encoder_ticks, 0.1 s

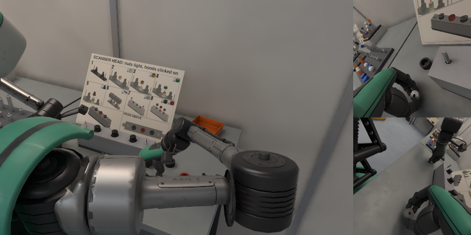R joints 105 70 -114 113 119 -52 -64, 408 -190 30, -1 -1 -100, -2 100 -1, 16, tips 14 29 124, 25 61 126, 6 60 125, -10 43 56, -22 42 51. L joints 114 41 -126 124 61 -90 141, 433 191 15, -1 0 -100, -58 -81 1, 16, tips 15 -30 124, 24 -62 125, 6 -59 125, -10 -43 56, -22 -42 51. Torso joints 224. Base. Camera -136 -461 598, 82 29 -50, 37 -93 5
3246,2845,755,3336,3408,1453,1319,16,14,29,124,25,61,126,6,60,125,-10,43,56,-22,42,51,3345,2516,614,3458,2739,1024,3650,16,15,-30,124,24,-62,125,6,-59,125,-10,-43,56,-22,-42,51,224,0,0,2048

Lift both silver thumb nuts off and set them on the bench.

3229,2842,746,3334,3395,1481,1313,1,18,50,117,22,46,120,6,53,122,-11,43,56,-21,41,51,3340,2518,617,3458,2735,1022,3652,1,18,-50,117,21,-49,122,5,-52,122,-10,-44,55,-21,-42,51,222,0,0,2048
